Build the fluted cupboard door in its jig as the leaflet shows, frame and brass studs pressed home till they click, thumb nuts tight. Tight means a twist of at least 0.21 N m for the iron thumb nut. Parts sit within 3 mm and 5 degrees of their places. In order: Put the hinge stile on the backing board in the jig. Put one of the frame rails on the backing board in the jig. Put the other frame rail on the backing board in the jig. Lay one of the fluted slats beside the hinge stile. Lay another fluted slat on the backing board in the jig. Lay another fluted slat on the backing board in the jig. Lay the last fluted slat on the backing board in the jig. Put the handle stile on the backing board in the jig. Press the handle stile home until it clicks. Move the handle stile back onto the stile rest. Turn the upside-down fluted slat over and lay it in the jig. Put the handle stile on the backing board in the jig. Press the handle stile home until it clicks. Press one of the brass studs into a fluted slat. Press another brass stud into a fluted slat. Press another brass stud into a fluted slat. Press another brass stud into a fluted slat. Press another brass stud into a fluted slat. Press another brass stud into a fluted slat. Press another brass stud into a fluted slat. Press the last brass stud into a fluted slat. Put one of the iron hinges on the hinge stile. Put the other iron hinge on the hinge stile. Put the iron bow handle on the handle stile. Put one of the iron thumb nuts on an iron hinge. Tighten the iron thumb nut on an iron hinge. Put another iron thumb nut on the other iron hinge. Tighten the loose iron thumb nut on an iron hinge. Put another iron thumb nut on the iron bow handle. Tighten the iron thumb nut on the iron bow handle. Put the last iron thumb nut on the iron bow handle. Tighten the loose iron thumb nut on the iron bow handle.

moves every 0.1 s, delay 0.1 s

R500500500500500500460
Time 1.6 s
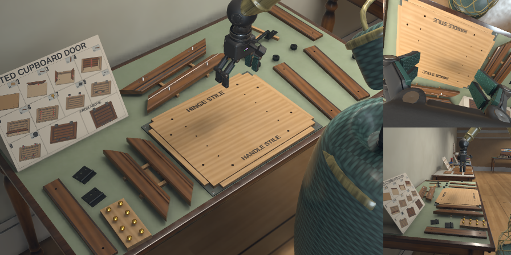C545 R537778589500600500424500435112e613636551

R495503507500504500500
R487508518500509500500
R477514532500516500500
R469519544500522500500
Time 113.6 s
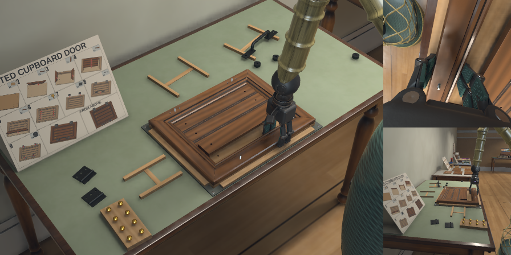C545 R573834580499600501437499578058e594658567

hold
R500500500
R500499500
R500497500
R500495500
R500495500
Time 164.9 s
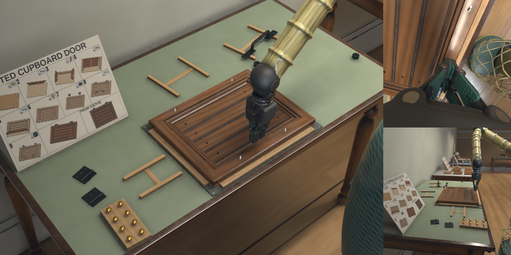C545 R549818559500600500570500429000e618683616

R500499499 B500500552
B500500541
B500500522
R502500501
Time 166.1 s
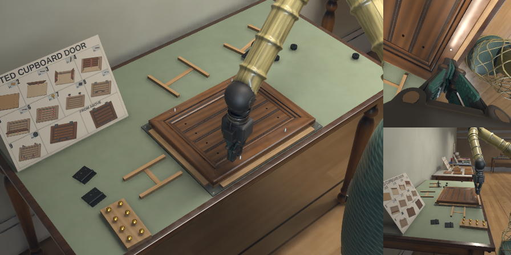C545 R533816543500600500579500438003e596682609

R457495480500504500500e467503480
R453498478500504500500e464507479
R454499479500504500500e465508478
R453499478500504501500e465508476
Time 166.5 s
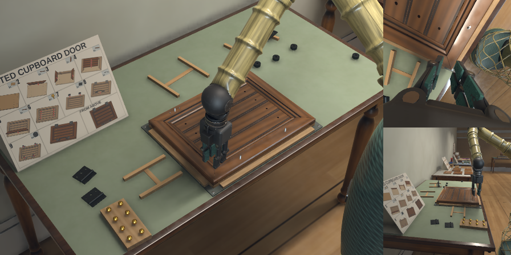C545 R514814535500600500575500434028e581684600

R453500478500504501500e467509476
R453500478500504501500e468511475
R453500478500504501500e469512475
R453500478500505501500e470512474
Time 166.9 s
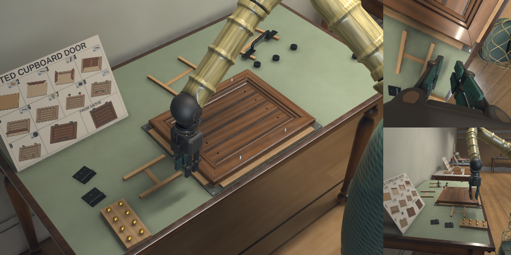C545 R494814525500600500571500430028e566689589

R454500479500505501500e471513474
R454500479500504501500e472515474
R453500479500504501500
R453501479500504501500
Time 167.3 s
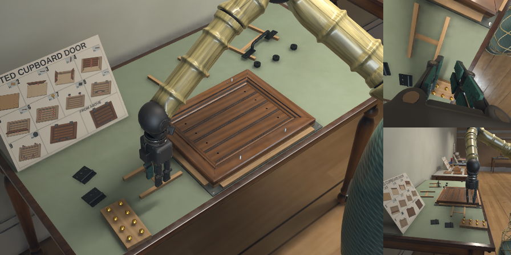C545 R473814516500600500566500425028e553696577

R454500479500504501500
R454502479500505501500e475521470
R454504479500505501500e475526470
R459509481500504501500
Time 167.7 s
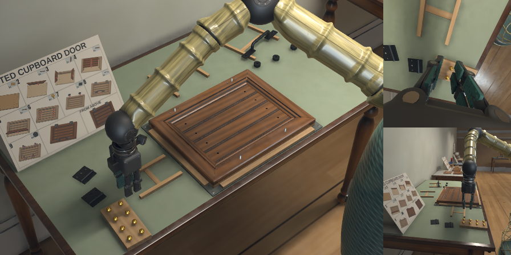C545 R453814507500600499561499421028e542705563

R467513485
R480516491500502501500
R491516497
R497513500
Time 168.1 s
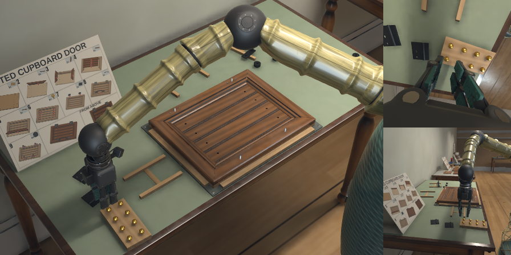C545 R441820501501600499558499418028e536714555

R499508500
R500505499
R500503500
R501502501
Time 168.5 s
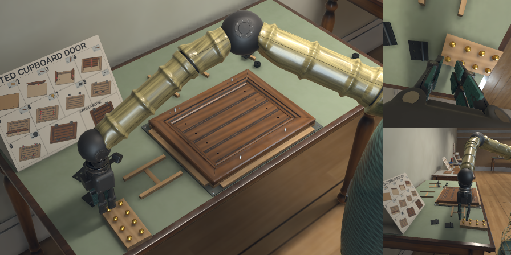C545 R440824501500600499558499418028e535715554

hold
hold
hold
R499509500
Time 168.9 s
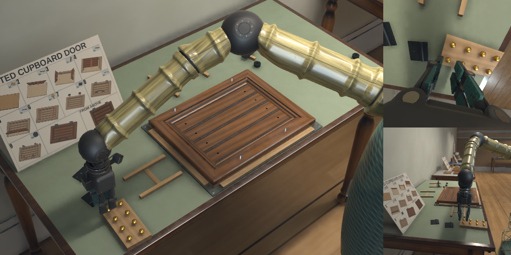C545 R440824501500600499558499418028e535715555

R499519500e496513499
R499520500e497513500
R500512500e498508500
R501505500e499504500
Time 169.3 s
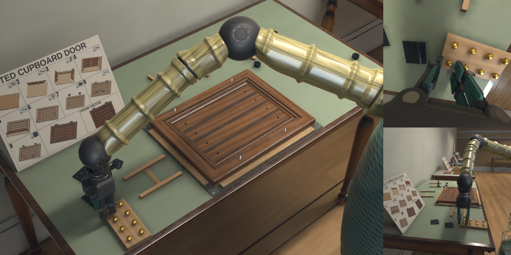C545 R440831501500600499558499418028e534720554

R501501500501500500478e500501500
R500500500e500499499
hold
hold
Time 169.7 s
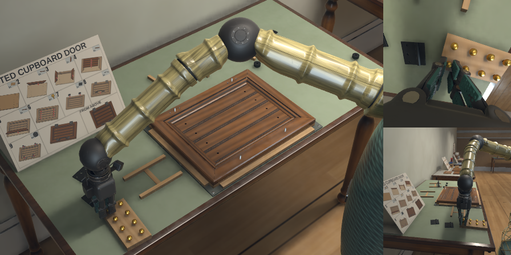C545 R440831501500600500558500418014e533720554

R500499500
R500495500
R500490500
R500481500
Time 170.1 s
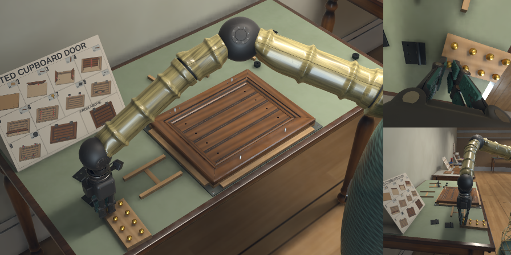C545 R440829501500600500558500418014e534719554

R502473503
R513469516500499500500e515476521
R526470532e524471537
R535480544e530472545
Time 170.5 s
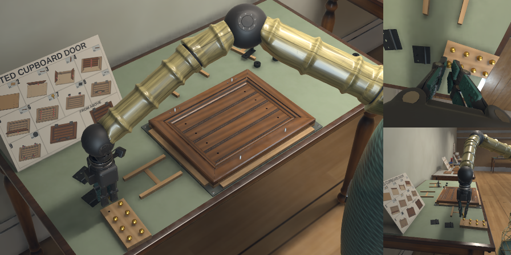C545 R446817508499600500558501419014e540708562

R540491550e532478547
R542498552500499499500e534482547
R542500553e536485546
R543500553e537488544
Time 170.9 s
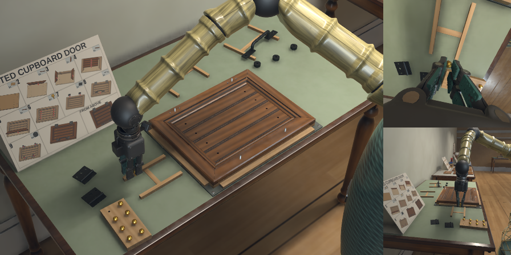C545 R463815530499600500559501419014e555699582

R543500554e539489543
R543500554500499499500e542491542
R543501554e543493540
R542500552e544496538
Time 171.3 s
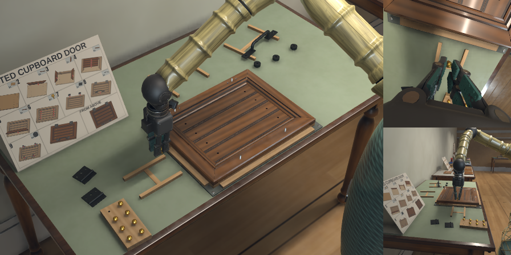C545 R482815553499600500560501420014e574695601

R542500553500499499500e546496536
R543500553e548498534
R543500553e550501533
R543500552e551503531
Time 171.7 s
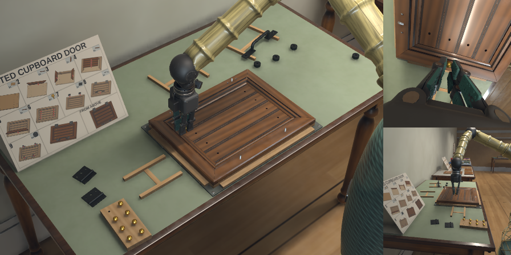C545 R501815576499600499561500420014e596694616

R542500553501499499500e552505528
R542500553e553507526
R542501553e555508524
R542500553e556510522
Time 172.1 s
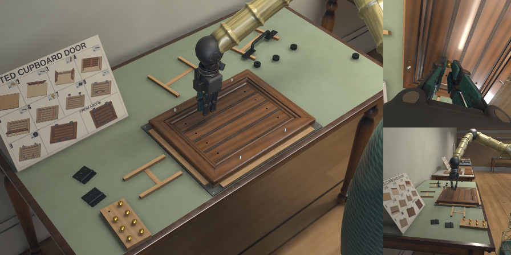C545 R519815598499600500561500421014e620697628

R543501553500499499500e558514520
R542501552e556516517
R540501550e553518514
R536503544e546517510
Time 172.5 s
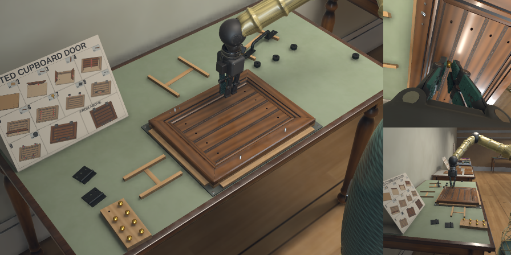C545 R537815621499600499562500422014e645704635

R530506536501499499500e536516507
R520509525
R511511515
R505510507
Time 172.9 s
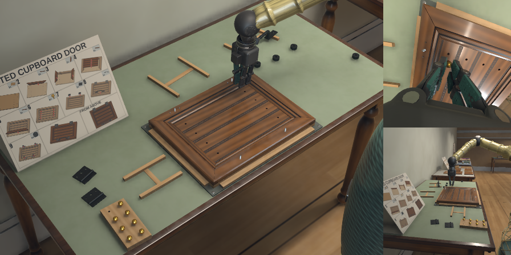C545 R547819632500600499563500422014e656710637

R502506502
R500504500
R500504499
hold
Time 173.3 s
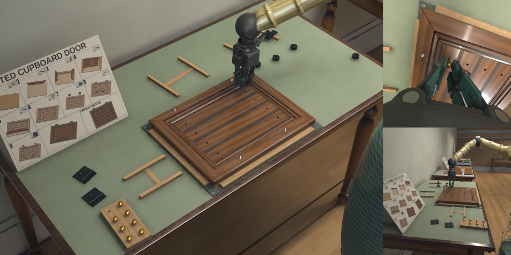C545 R547821633500600500563500422014e655710638

R500501499
R499500499
hold
hold
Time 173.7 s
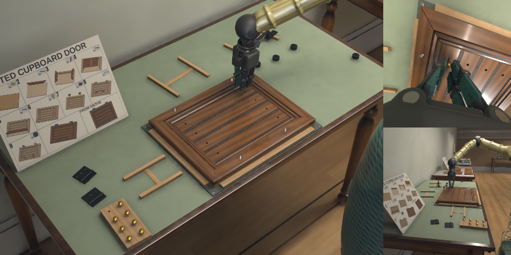C545 R547822633500600500563500422014e655710638

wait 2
R502501500
R502504501
R501505500
R500505500
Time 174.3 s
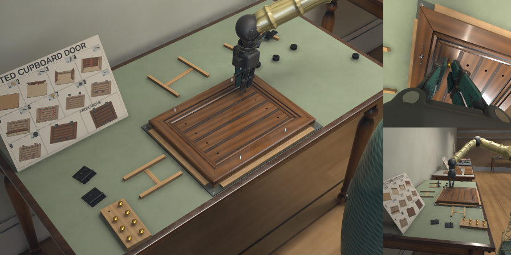C545 R548823633500600500563500422014e655711638

R500505499
R500505499
R500505499500500501500
R500505500
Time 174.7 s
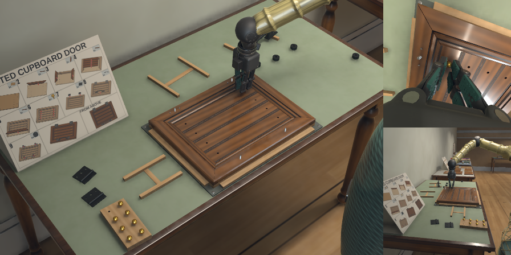C545 R548825633500600500563500422014e654711638

R501505500
R500505499
R500505499
R500504499e498504501
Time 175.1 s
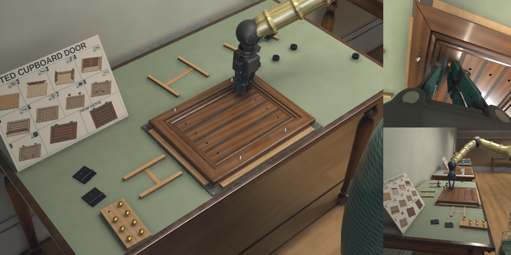C545 R548828633499600500563500422014e653712638

R500504500e499504501
R500505500e499503501
R500505500
R501505500
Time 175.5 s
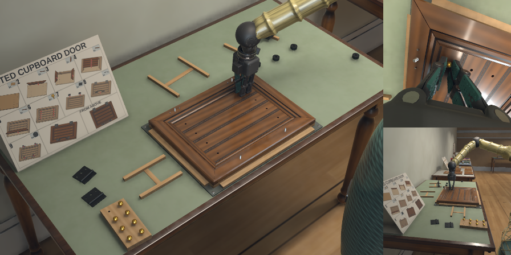C545 R548830633499600500563500422014e653713638

R501507500
R501508500
R501509500
R500500500
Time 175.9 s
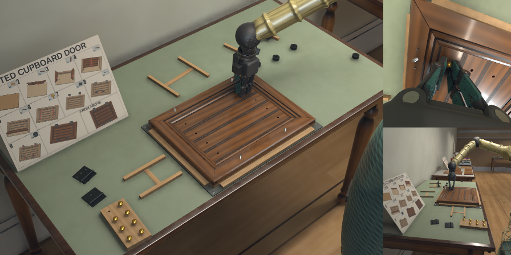C545 R548830633499600500563501422014e652713638

hold
hold
hold
hold
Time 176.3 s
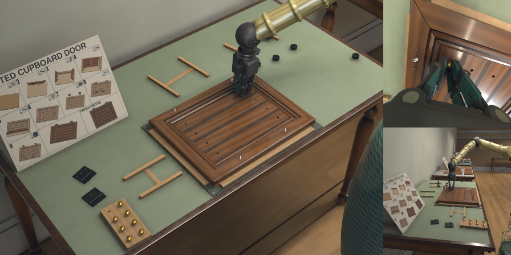C545 R548830633499600500563500422014e653713638

hold
R500500500500500500510
hold
hold
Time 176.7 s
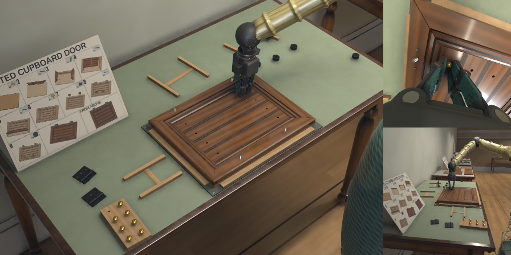C545 R548830633499600499563500422024e653713638

hold
R500493499
R499481497
R494474486500496500504
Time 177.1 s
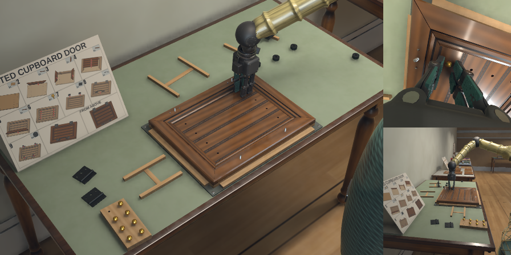C545 R548827633499600499563500422024e654712638

R485474470501491500500e487485495
R478482457501488499500e474484494
R475491451500487499500e465484492
R475497450499486500500e461486491
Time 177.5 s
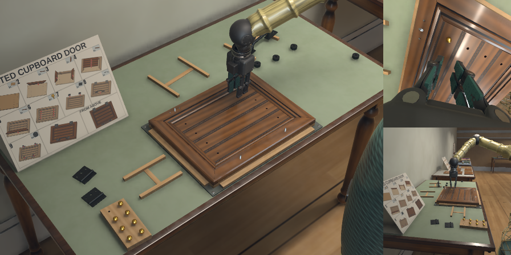C545 R539819616500600500575500433028e644705635

R475498451499486500500e460488490
R475499450500486500500e458488488
R475500449500486501500e458491487
R475500450499486501500e459492486
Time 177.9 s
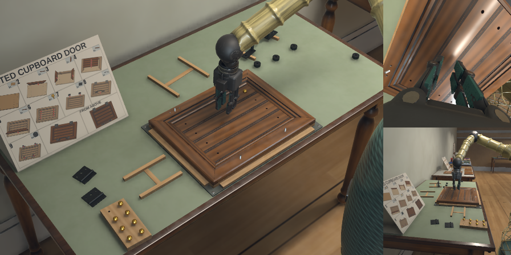C545 R528818595500600501587500451028e625699630

R475500450499485500500e457494484
R474500450499486500500e458495483
R475500450499486501500e458495480
R475499450499486501500e459497479
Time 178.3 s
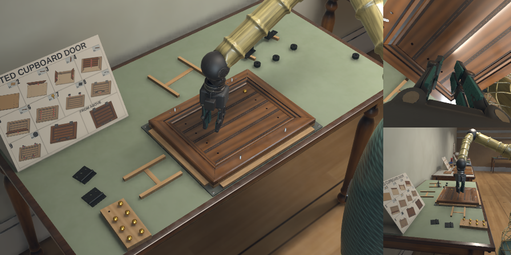C545 R517818573500600500596500471028e606696622

R475499450500486501500e459499478
R475500450500486500500e459500477
R474500451499486500500e460500475
R474500450499486501500e461502474
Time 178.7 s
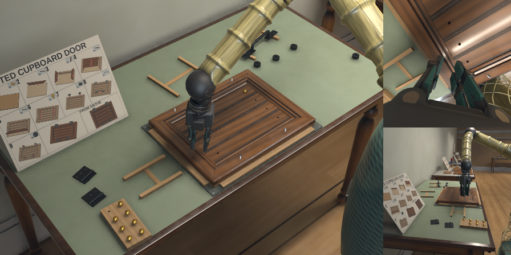C545 R506818552500600500600500492028e587696611

R475499450500486501500e462504473
R475500450500486500500e463505472
R475500450499486500500e464506470
R475500450499486501500e466507470
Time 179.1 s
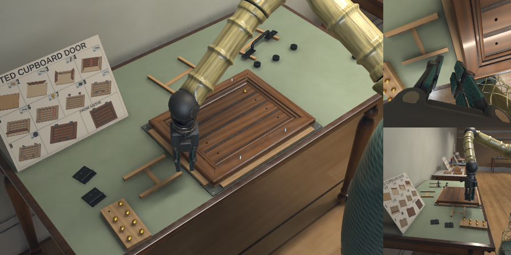C545 R494818530500600500599500513028e570698598

R475499451500486501500e467508469
R475500450500486500500e468509467
R475500451499486501500e470510466
R475501450499486501500e471511466
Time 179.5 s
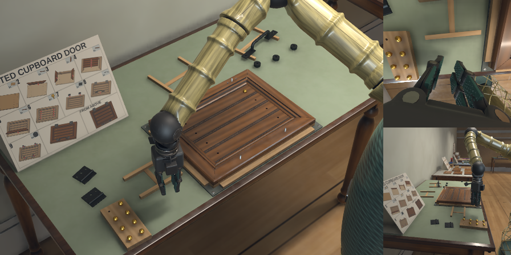C545 R483818508500600500594500534028e555702584

R476500451500486501500e472512465
R477502453500486500500e474513465
R478504457500488500500e477514467
R483506466500491501500e482514474
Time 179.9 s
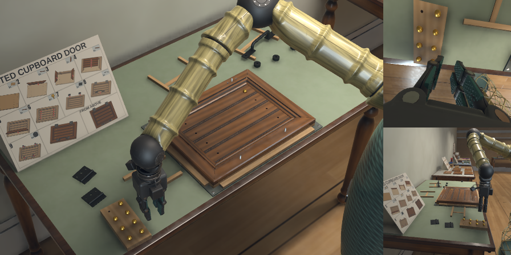C545 R473819488501600500585499553028e543707568

R489508478499494501500e488511483
R495509489499496501500e493508491
R498509497
R500507500
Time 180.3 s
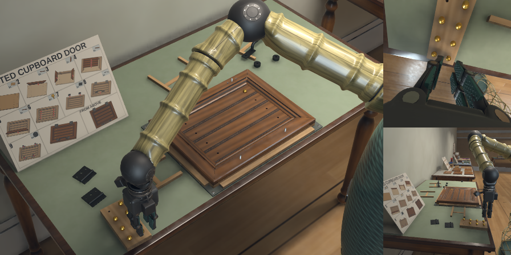C545 R470823481500600499581500558028e539711563

R500504500
R500502500
hold
hold
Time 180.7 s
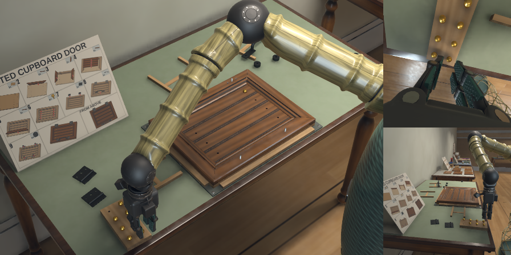C545 R469824481500600499581501558028e539712563

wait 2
R500510501
R500519501
R500518500
R500511500500501500500e497508499
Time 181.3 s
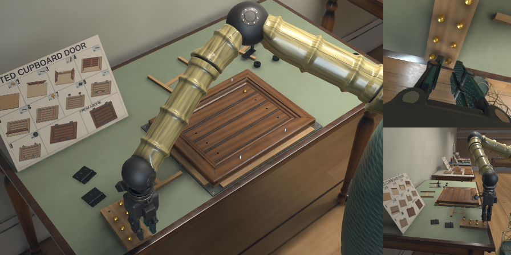C545 R469829482500600499581501558028e538715562

R501505500e499504500
Re500501500
hold
R500500500500500500479
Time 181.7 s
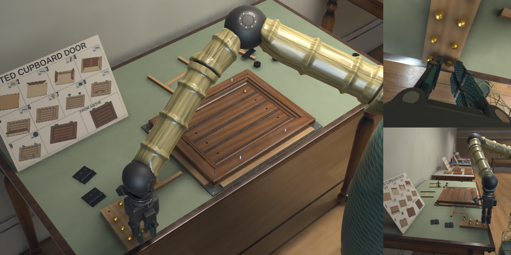C545 R470832482500600499582501557028e538716562

R500500500
hold
hold
R500499500
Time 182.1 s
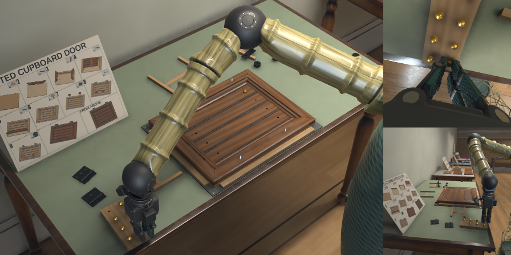C545 R470832482500600499582501557014e538716562

R500495500
R500490500
R500482500
R501474502e506487505
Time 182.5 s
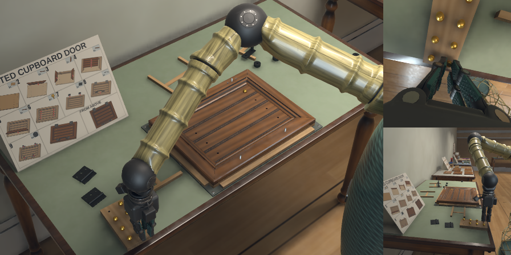C545 R469827482500600499582501557014e539713563

R504470515e512484516
R508471530500499500500e519482527
R511480542e523487535
R513490548500499499500e524493538
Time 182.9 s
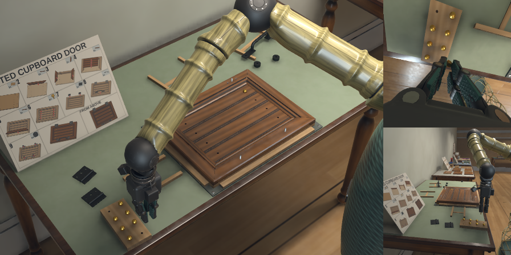C545 R473816493499600499581501558014e547706573

R513497550e524496537
R514500551501499499500e525497536
R514500551e526498535
R513499551e527499534
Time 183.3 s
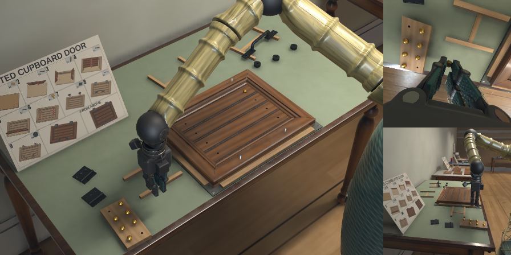C545 R479815515500600499581501559014e558705590

R513500550500499500500e528500533
R513500550e529501532
R514500550e530501530
R514500551501499499500e530502529
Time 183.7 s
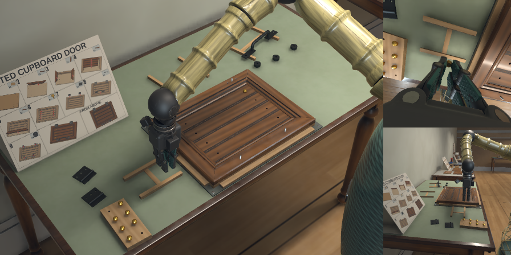C545 R485815538499600499580501560014e571705604

R513499550e530502527
R513499551500499500500e531503526
R513500550500499500500e532504525
R514500551e532505524
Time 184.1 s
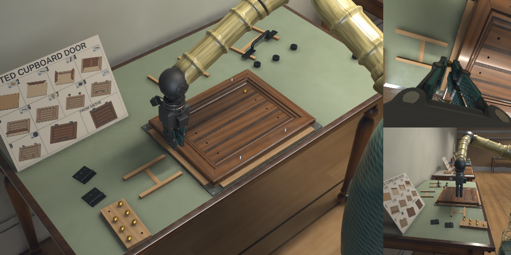C545 R491815560499600499579501561014e585707616

R513501550501499500500e531506522
R513501549e530507520
R512503545e526508517
R511506539
